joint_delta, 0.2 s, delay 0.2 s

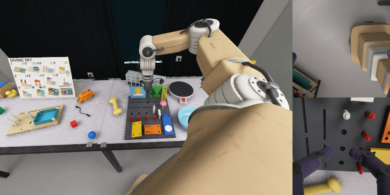R joints 106 59 -117 99 -75 5 -5, 368 -430 900, 0 0 -100, -69 72 0, 22, tips 0 -19 146, 0 19 147. L joints 144 32 -135 86 -84 43 -141, 403 354 1136, 0 0 -100, 0 -100 0, 126, tips 0 75 146, 0 -74 147. Torso joints 511. Base. Head -50 45. Camera 70 -65 1383, 46 -54 -71, -77 -64 0

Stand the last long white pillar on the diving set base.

R499496500496500501500499t500500500i500500500 L498499498495501501497500 B475489477 E501500
